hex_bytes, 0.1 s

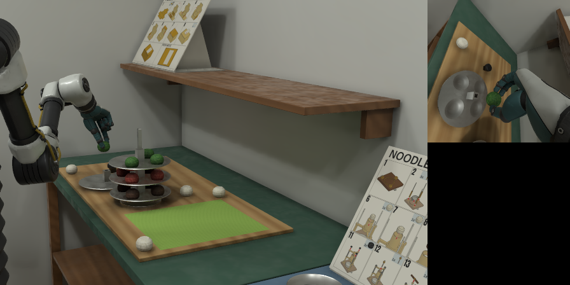R -347 388 1730, 37 93 2, -4 0 100, 28, tips 15 24 124, 24 67 125, 6 66 125, -10 42 58, -22 41 53. Base. Camera 540, 0 22 98, 100 -1 0

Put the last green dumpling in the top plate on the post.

7457067EE8528058B2DDE800800800800800800800800800800800800800800800800800800
